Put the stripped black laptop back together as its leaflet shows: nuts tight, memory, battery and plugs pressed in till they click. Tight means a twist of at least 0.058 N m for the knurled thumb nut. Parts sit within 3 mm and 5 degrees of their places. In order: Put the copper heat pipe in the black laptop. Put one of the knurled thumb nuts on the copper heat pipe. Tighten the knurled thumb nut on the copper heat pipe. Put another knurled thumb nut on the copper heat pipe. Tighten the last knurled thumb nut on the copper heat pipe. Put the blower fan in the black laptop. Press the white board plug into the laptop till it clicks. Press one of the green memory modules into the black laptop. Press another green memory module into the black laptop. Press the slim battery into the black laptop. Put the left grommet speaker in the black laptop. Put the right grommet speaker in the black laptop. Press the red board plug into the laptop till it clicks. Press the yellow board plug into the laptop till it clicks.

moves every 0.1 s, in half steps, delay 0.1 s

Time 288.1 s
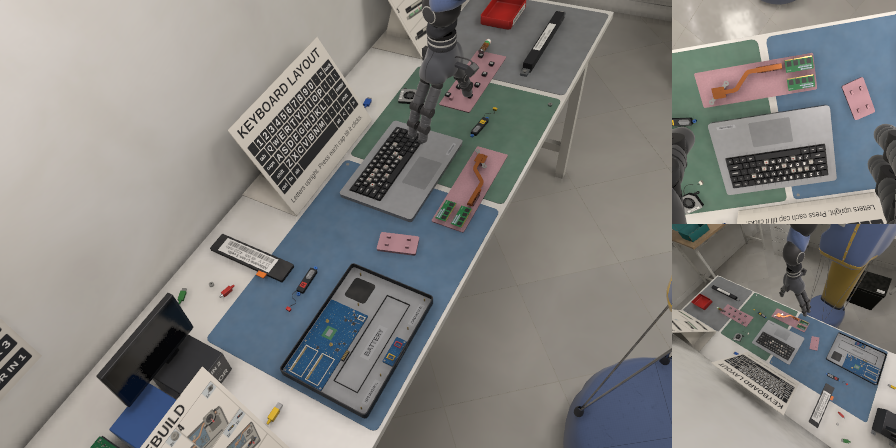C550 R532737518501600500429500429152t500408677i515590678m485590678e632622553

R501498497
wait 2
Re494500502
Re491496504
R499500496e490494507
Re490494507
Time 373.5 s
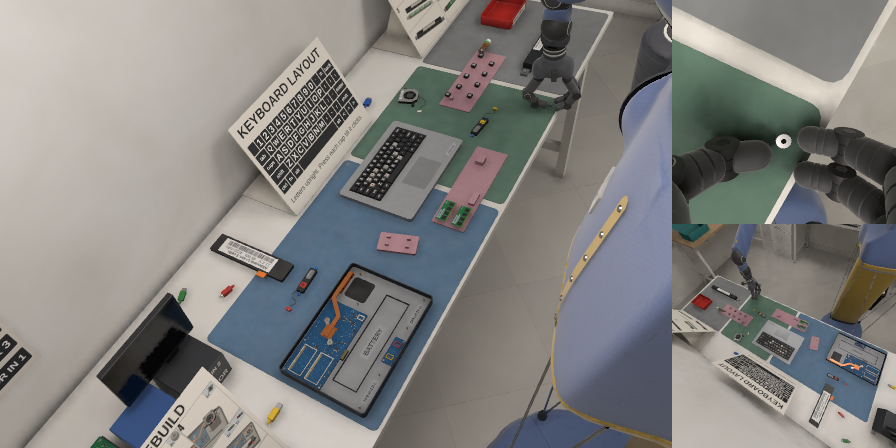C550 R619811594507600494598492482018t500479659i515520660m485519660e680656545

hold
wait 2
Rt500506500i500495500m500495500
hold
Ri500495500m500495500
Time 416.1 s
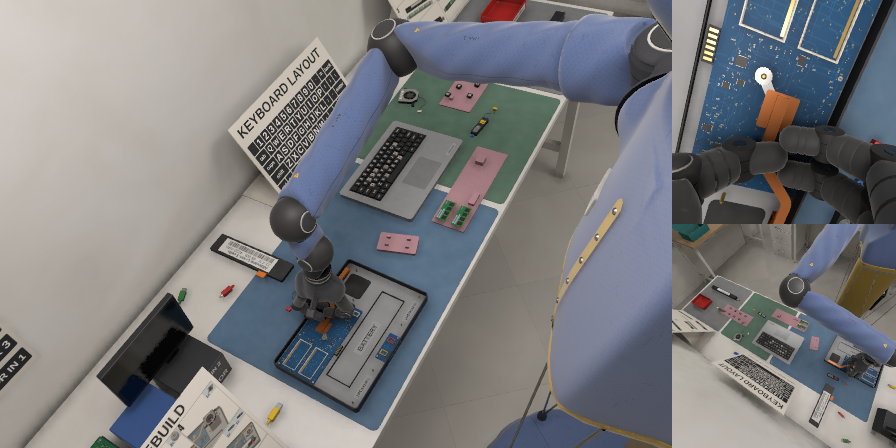C550 R453807432493600507405491530000t500491658i515506660m485506660e509690517

Rm500499499
hold
Rt500501500
hold
Rt500499500i500501500m500501500
Rt500496500i500505500m500505500
Rt500492500i500509500m500509500
Rt500492501i500510501m500510501
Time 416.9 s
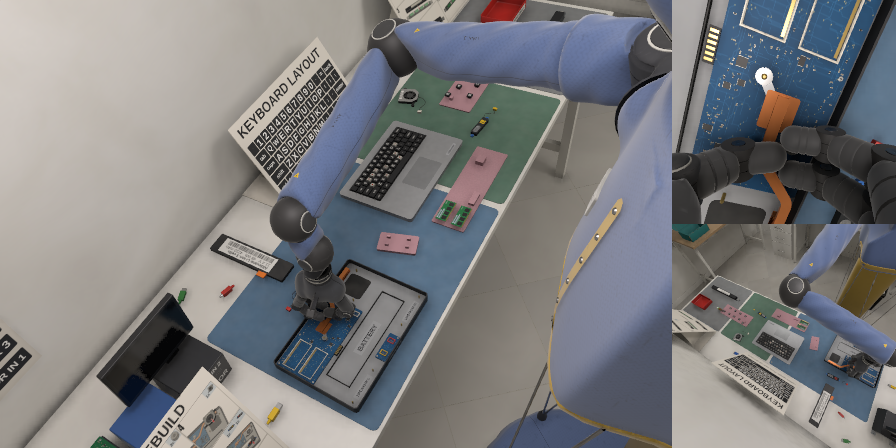C550 R453807432493600507405491529000t500488658i515509659m485510659e509690517

Rt500493501i500509501
Rt500494501i500507501
Ri500503500m500501500
Ri500499500
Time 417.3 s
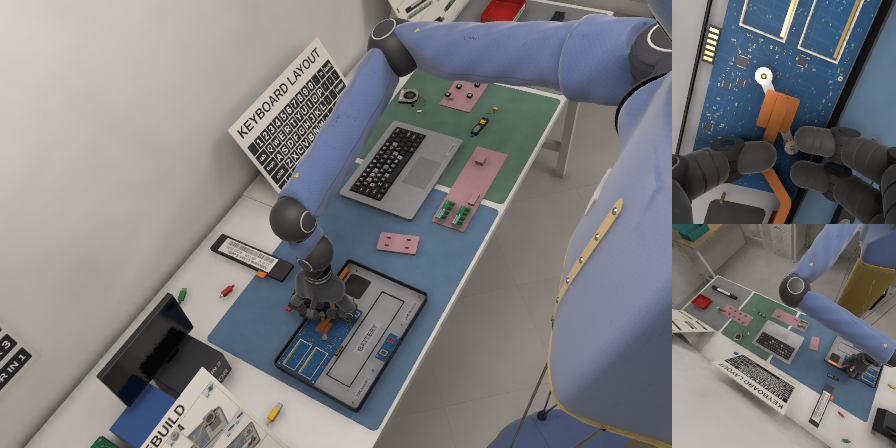C550 R453807433493600507405491529013t500482658i515518660m485516660e509690517

R502498498
R502496498t500498502e494484499
R496494501502486500500t500499502e486460501
R489494508502462500500e491460504
R489496508506436499500e493466503
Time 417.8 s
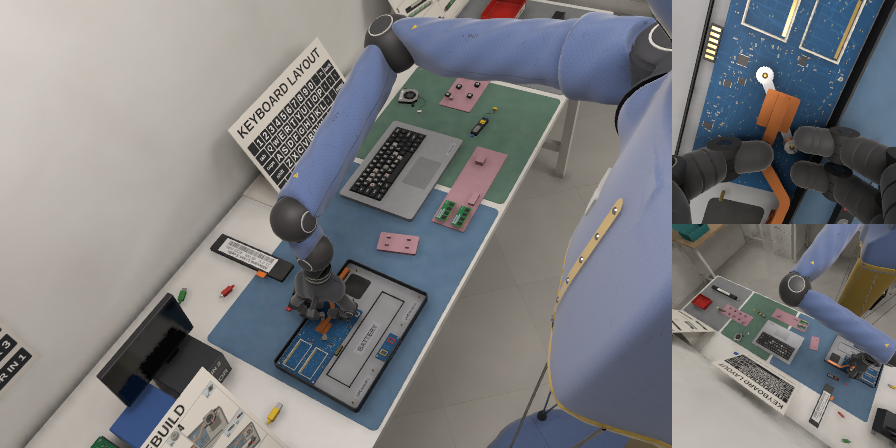C550 R453807433493599507404491525014t500480659i515517660m485516660e507685516

R492496502512416500500t500502500
R495496497512406500500
R495496495510408498500t500502499e497476505
R497496494506410499500
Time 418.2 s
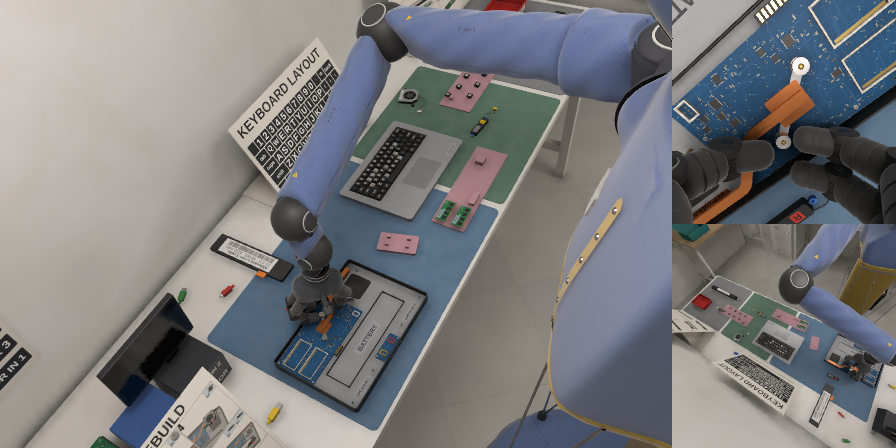C550 R451806434489599508410493458013t500481659i515516660m485516660e504677516

R499496494504414497500
R499496494504420497500
R499498494504420497500
R499498494503416495500
